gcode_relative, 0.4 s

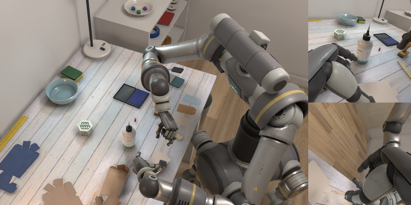R 510 3 174, 46 24 -85, -46 89 0, 25, tips 13 13 105, 12 65 105, 5 36 62, -8 33 55, -18 33 50. L 581 39 123, -65 -41 -65, -53 85 0, 60, tips 12 10 103, 13 -89 104, 5 -36 62, -9 -34 55, -18 -33 49. Camera 916 729 1297, -29 -60 -74, -92 39 5

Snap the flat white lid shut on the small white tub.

T1 G91 G1 X0.0 Y0.0 Z0.0 A0.0 B0.0 C0.0 S25.3
T2 G91 G1 X0.5 Y0.3 Z7.6 A0.0 B0.0 C0.0 S60.3
